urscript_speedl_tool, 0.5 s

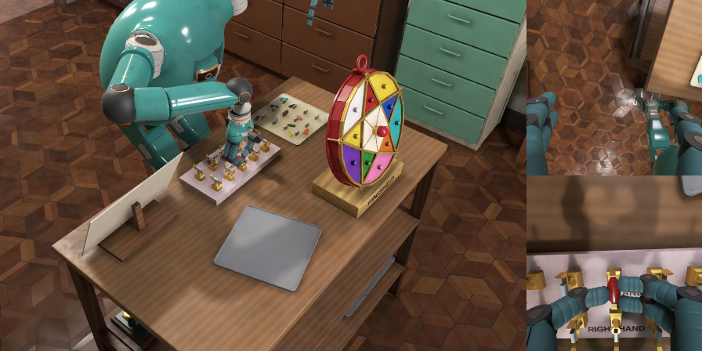R -45 1036 1169, 2 100 0, -61 1 -79, 7, tips 0 -13 129, 12 11 130, -12 11 130. L 210 880 1766, 1 100 -1, -50 0 -87, 126, tips 0 75 145, 12 -74 147, -12 -74 147. Base. Camera 1090, 1 68 73, 100 -2 0

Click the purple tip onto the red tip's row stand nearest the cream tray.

speedl(in_tool([0.001, 0.000, -0.018, 0.00, 0.00, 0.00]), a=5) # right
rq_move(213) # right
set_thumb([0.000, -0.013, -0.001]) # right
set_index([0.000, 0.016, 0.002]) # right
set_middle([0.000, 0.015, 0.000]) # right
speedl(in_tool([0.000, 0.000, 0.000, 0.00, 0.00, 0.00]), a=5) # left
rq_move(0) # left
set_thumb([0.000, 0.000, 0.000]) # left
set_index([0.000, 0.000, 0.000]) # left
set_middle([0.000, 0.000, 0.000]) # left
set_base([0.000, 0.000, 0.000])
